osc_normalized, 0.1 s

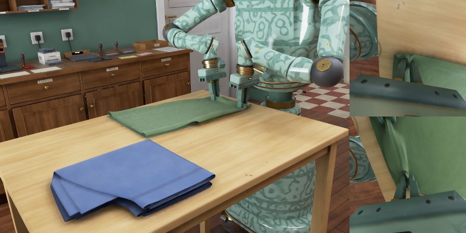R 287 -101 19, 0 17 -98, 100 2 0, 10. L 273 37 18, 0 -9 -100, 100 1 0, 12. Base. Camera 1154 877 406, -53 -78 -34, -82 57 -5

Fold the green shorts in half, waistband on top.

[0.008, 0.001, 0.001, 0.002, 0.005, 0.003, 0.90, 0.006, -0.001, -0.002, -0.002, 0.001, 0.006, 0.89, 0.000, 0.000, 0.000]
